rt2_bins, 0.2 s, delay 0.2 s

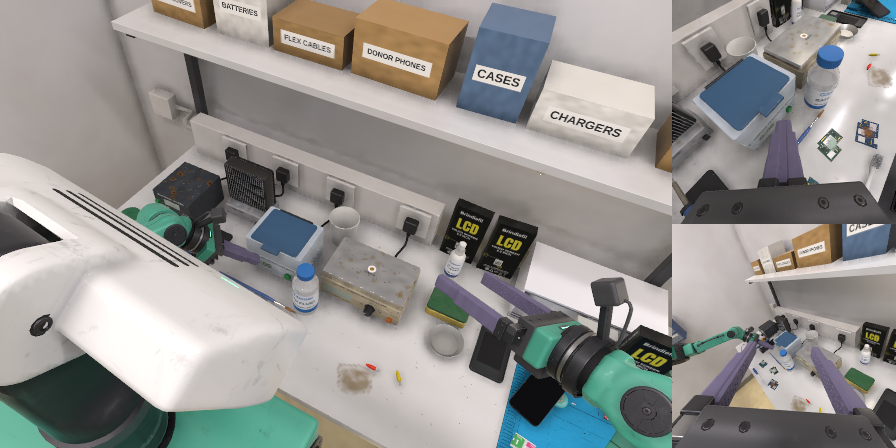R 397 -199 437, 50 81 -32, 70 -59 -41, 80. L 487 229 108, 48 -53 -70, -75 -67 0, 0. Camera 21 -170 905, 61 27 -75, 45 -89 5

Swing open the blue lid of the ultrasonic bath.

0 128 128 128 128 128 128 0 132 126 133 128 128 128 254
